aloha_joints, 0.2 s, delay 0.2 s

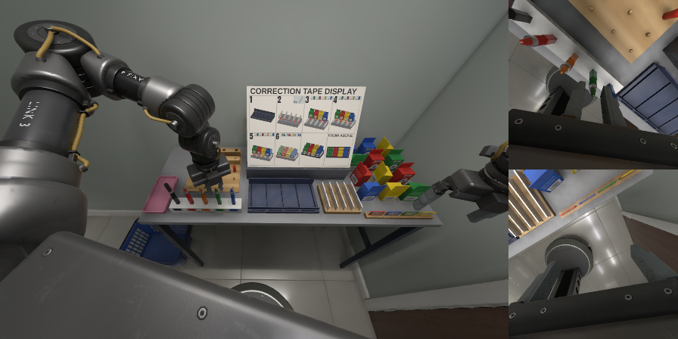R joints -39 135 32 120 -59 21 153, 445 -385 210, 0 0 -100, 0 -100 0, 110. L joints 109 35 -112 135 -72 4 -130, 397 232 129, 0 0 -100, 69 -73 0, 25. Torso joints 755. Camera 125 21 597, 63 18 -76, 27 -96 0
[1.907, 0.614, -1.957, 2.348, -1.251, 0.063, -2.263, 0.23, -0.677, 2.354, 0.562, 2.091, -1.032, 0.368, 2.666, 1.00, 0.755]

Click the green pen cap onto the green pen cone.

[2.023, 0.688, -2.043, 2.263, -1.223, 0.159, -1.591, 0.23, -0.675, 2.356, 0.562, 2.090, -1.034, 0.371, 2.666, 1.00, 0.754]
